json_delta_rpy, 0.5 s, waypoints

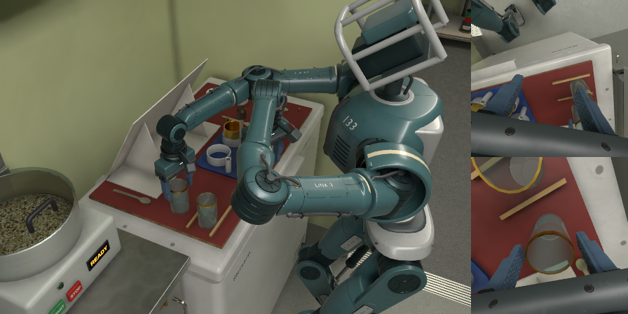R 560 27 94, 0 0 -100, 57 82 0, 72. L 318 65 244, 1 -3 -100, 75 66 -2, 72. Base. Camera 275 981 1007, 10 -77 -63, -99 -12 -1

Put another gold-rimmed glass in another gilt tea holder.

{"right": {"position": {"x": 0.1, "y": -0.1, "z": 1.0}, "grip": 0.46}}
